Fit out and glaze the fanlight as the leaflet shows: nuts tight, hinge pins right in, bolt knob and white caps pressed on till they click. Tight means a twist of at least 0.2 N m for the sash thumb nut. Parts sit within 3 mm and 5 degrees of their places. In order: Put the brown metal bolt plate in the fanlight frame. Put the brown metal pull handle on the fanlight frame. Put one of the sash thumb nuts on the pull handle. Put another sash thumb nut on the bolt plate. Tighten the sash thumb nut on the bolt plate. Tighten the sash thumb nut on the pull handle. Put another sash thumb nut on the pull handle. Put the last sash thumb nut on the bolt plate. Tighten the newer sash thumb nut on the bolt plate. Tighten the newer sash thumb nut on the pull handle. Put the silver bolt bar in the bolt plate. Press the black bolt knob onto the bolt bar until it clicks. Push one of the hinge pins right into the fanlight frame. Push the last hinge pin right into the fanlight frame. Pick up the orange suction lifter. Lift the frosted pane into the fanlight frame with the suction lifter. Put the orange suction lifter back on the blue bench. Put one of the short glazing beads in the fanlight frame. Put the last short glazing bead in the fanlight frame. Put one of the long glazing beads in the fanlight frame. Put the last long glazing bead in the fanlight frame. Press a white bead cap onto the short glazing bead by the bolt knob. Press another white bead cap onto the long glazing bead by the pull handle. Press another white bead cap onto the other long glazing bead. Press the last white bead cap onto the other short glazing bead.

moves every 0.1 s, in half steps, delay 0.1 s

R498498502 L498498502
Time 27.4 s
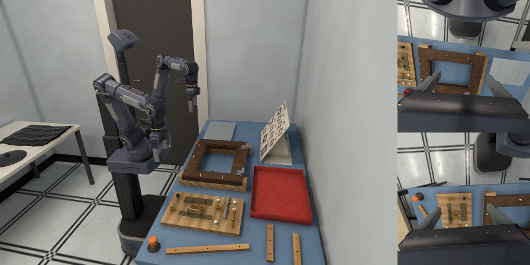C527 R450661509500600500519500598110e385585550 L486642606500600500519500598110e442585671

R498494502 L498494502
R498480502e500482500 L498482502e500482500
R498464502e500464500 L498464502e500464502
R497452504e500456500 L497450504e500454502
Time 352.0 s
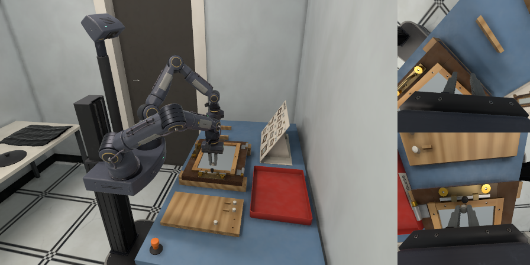C527 R511700540500600500403500523016e472604484 L520694636501600500586499550031e461583641

hold
hold
R496500497
hold
hold
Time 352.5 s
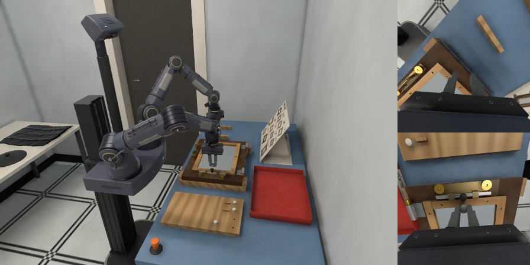C527 R511702541500600500403500523016e472605484 L520694636501600500586499550031e461583641

hold
R496500499
R496504499
R494508499
R496508499
R498508500
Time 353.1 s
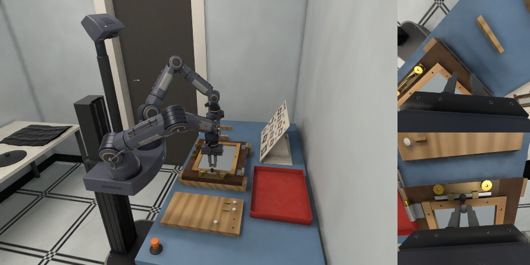C527 R510703541500600500403500523016e472605485 L520694636501600500586499550031e461583641

R498508500
R498510498
R498510498
R498508498
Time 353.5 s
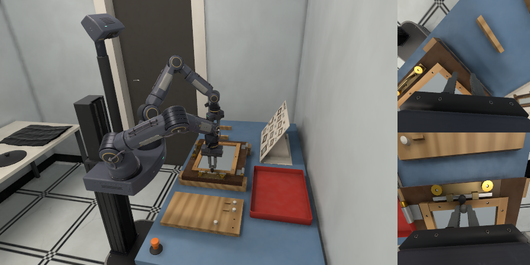C527 R510705541500600500403500523016e473606485 L520694636501600500586499550031e461583641

R498508498
R498510500
R498510500
R496510497
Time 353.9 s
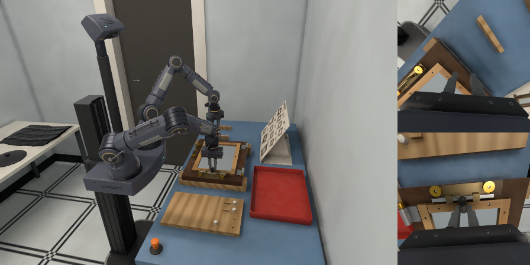C527 R510707541500600500403500523016e474608485 L520694636501600500586499550031e461583641

R496508497
R496508497
R498498498
hold
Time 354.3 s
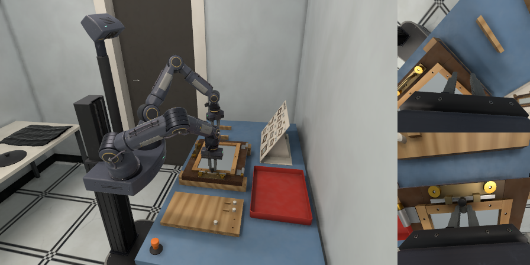C527 R510709541501600500403500523016e474608485 L520694636501600500586499550031e461583641

R496496497
hold
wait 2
R496496497500502500515
R496498497500502500510
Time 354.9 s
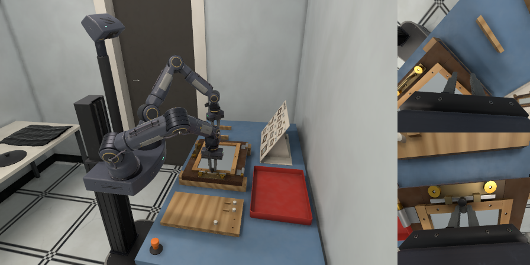C527 R510709541500600500403500523016e474608485 L520694636501600500586499550031e460583641

hold
hold
hold
hold
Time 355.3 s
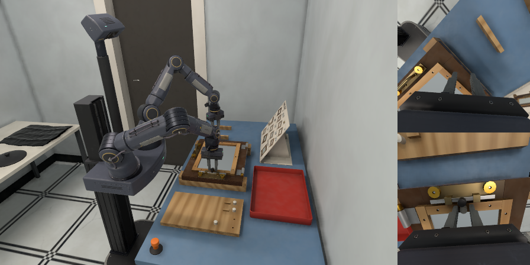C527 R510708541500600500403500524026e474608485 L520694635501600500586499550031e461583641

hold
hold
R498478500
R499456496
R508446477500504500500
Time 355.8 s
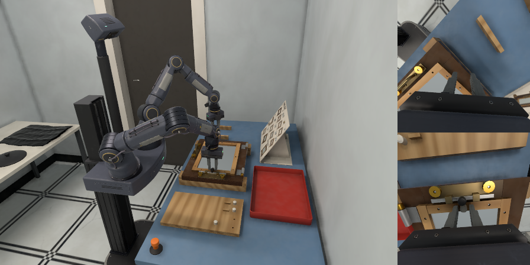C527 R510704541500600500403500524026e472605485 L520694636501600500586499550031e461583641

R518452454500512500505
R525466443500522500500
R526482439500530500500
R531494432500536500500
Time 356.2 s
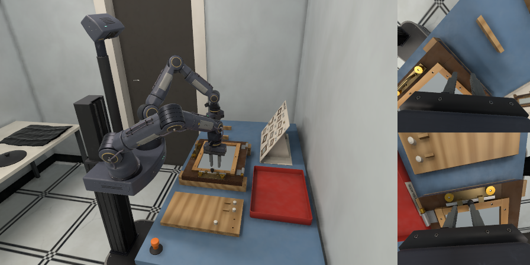C527 R515697530500600500407500538031e469602479 L520694635501600500586499550031e461583641

R534496427500536500500
R535498421500536500500
R535498419500536500500e495512467
R535500421500534500500e497516469
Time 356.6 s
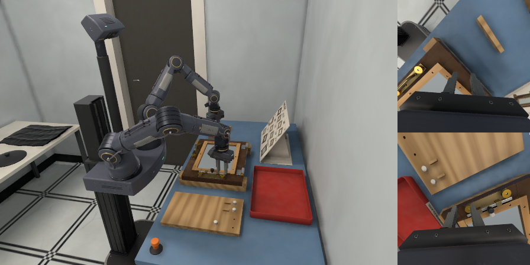C527 R523697514500600500421500561031e467603472 L520694635501600500586499550031e461583641

R535500421500534500500e498516475
R532506426498536500500e501516482
R529512436498534500500
R525524443500528498500
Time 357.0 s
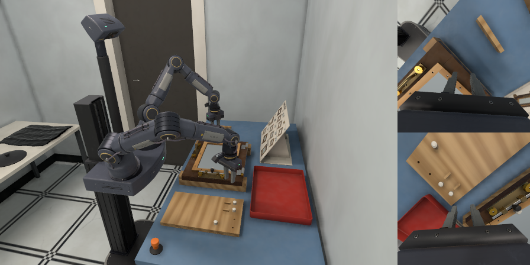C527 R531698499500600500439500579031e467606468 L520694635501600500586499550031e460583641

R522536449500522498500
R514556464500512500500
R507568479
R502564488
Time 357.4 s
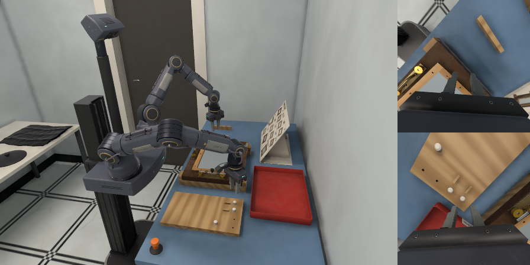C527 R535710491499600500447499585031e470614466 L520694635501600500586499550031e461583641

R501548496
R498526500
hold
hold
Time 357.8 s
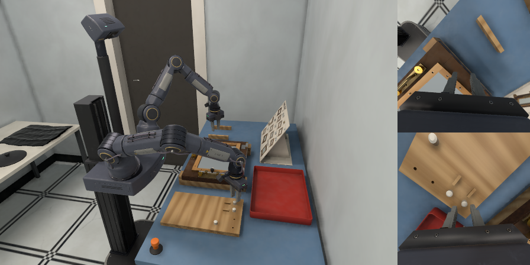C527 R535716491500600500447500585031e472618466 L520694635501600500586499550031e460583641

hold
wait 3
R496514501500502500500
R495530503
R496538501
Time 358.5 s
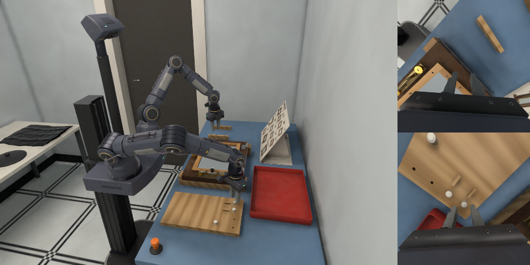C527 R535720491500600500448500585031e473619467 L520694635501600500586499550031e461583641

R498532500500500498500
R498520500
hold
hold
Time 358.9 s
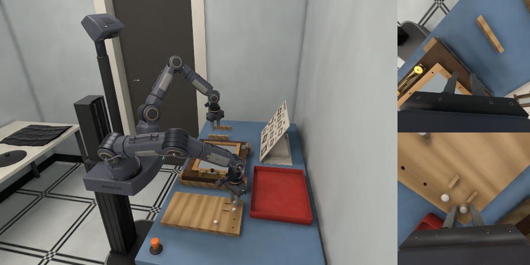C527 R535724491500600500448500585031e474622467 L520694635501600500586499550031e461583641

R498498498500500500476
hold
hold
hold
hold
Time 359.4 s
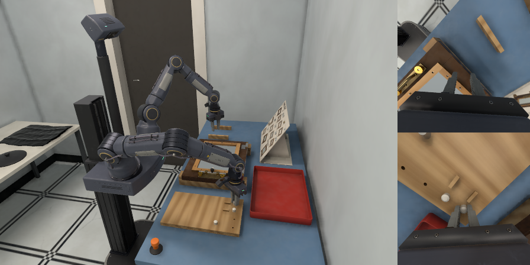C527 R535724491500600500448500585016e474622467 L520694635501600500586499550031e460583641

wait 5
R498474500
R498448500e489476492
R498418502
R493404507
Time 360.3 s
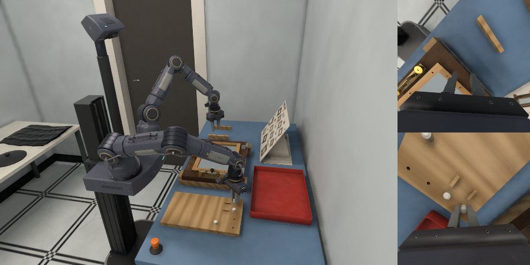C527 R535717491500600500448500585016e471617466 L520694635501600500586499550031e460583641

R485402528
R473416552
R464444575
R459470591
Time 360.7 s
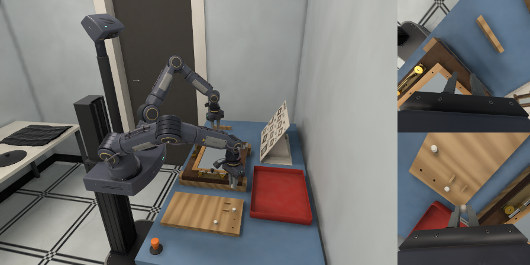C527 R531698499501600500448500585016e467604469 L520694635501600500586499550031e460583641

R456490598
R453496602e507488542
R456498598
R455500600
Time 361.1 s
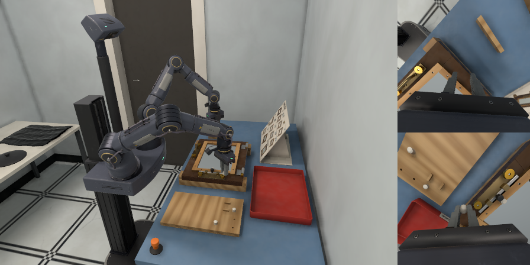C527 R522696520500600500448500585016e468600478 L520694636501600500586499550031e460584641

R453500600
R453500602
R453498600
R453498602
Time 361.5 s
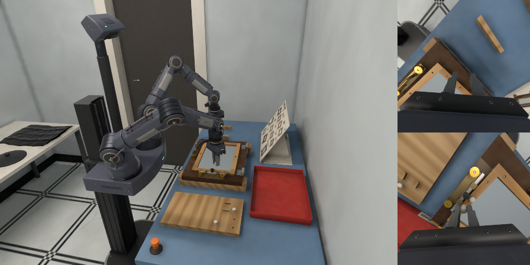C527 R513696542500600500448500585016e469598492 L520694636501600500586499550031e460584641

R453498600
R453498600e506508566
R456498598
R456500598
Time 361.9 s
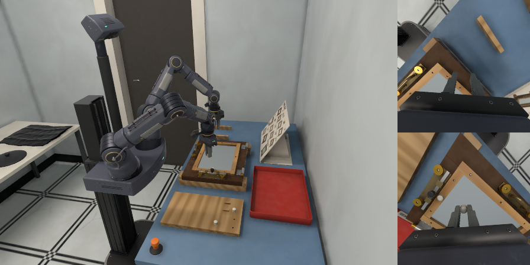C527 R503696563500600500448500585016e469599506 L520694636501600500586499550031e461583641

R456506596
R457512590
R470522562
R482528534
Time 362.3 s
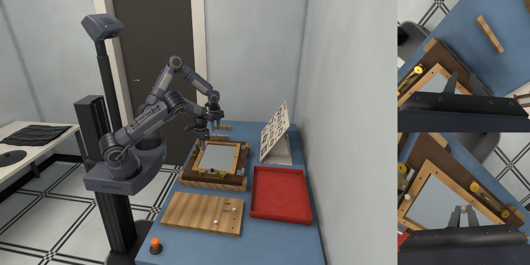C527 R494698583500600500448500585016e468602521 L520694636501600500586499550031e461583641

R494518511
hold
hold
hold
